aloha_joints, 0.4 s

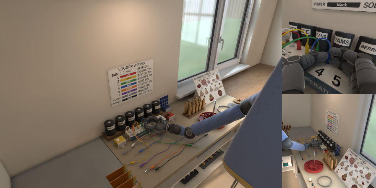R joints 38 27 -86 77 37 -6 136, 907 25 69, 86 50 -6, 50 -86 11, 2, tips 0 -14 159, 15 10 159, -15 11 161. Torso joints 908. Base. Camera -91 650 937, 76 -45 -46, -52 -85 -3
[0.667, 0.474, -1.506, 1.341, 0.645, -0.109, 2.378, 0.01, 0.000, -0.014, 0.159, 0.015, 0.010, 0.159, -0.015, 0.011, 0.161, 0.908, 0.000, 0.000, 0.000]

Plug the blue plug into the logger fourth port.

[0.662, 0.494, -1.517, 1.372, 0.658, -0.119, 2.369, 0.16, 0.000, -0.025, 0.159, 0.015, 0.022, 0.160, -0.015, 0.023, 0.160, 0.909, 0.000, 0.000, 0.000]
